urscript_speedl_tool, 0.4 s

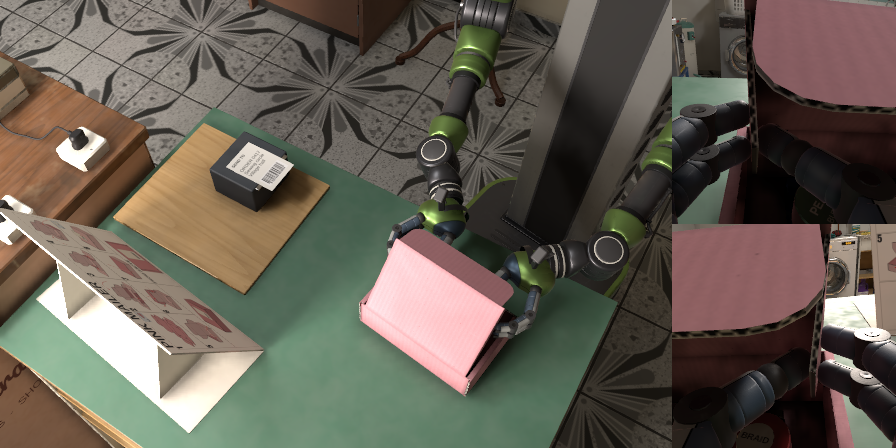R 87 1072 622, -56 4 -82, -82 0 57, 2, tips 0 8 141, 12 28 146, -12 26 145. L 212 1073 518, -70 4 -71, -71 0 70, 2, tips 0 -8 141, 12 -27 146, -12 -26 146. Base. Camera 1989, -3 83 55, 100 4 0

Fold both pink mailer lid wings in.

speedl(in_tool([-0.022, 0.003, -0.010, -0.01, 0.16, 0.01]), a=5) # right
rq_move(255) # right
set_thumb([0.000, 0.000, 0.000]) # right
set_index([0.000, 0.000, 0.000]) # right
set_middle([0.000, 0.000, 0.000]) # right
speedl(in_tool([-0.024, -0.005, -0.010, -0.01, 0.15, 0.01]), a=5) # left
rq_move(255) # left
set_thumb([0.000, 0.000, 0.000]) # left
set_index([0.000, 0.000, 0.000]) # left
set_middle([0.000, 0.000, 0.000]) # left
set_base([0.000, 0.000, 0.000])
